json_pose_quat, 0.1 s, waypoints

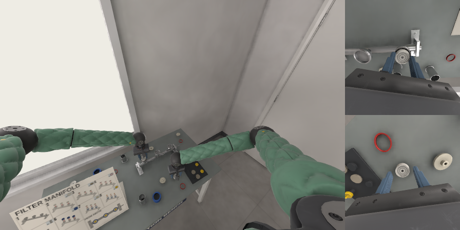R 565 -169 830, 0 0 -100, 0 100 0, 56. L 721 50 920, 0 0 -100, 0 100 0, 37. Base. Camera 151 -25 1710, 78 -22 -59, -27 -96 0
{"right": {"position": [0.565, -0.169, 0.830], "rotation": [0.000, 0.000, 1.000, -0.002], "gripper": 0.056}, "left": {"position": [0.721, 0.050, 0.920], "rotation": [0.000, -0.002, -1.000, 0.002], "gripper": 0.037}, "base": [0.000, 0.000, 0.000]}

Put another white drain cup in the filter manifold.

{"right": {"position": [0.565, -0.170, 0.823], "rotation": [0.001, -0.001, 1.000, 0.003], "gripper": 0.016}, "left": {"position": [0.721, 0.051, 0.910], "rotation": [-0.002, -0.006, -1.000, 0.001], "gripper": 0.027}, "base": [0.000, 0.000, 0.001]}
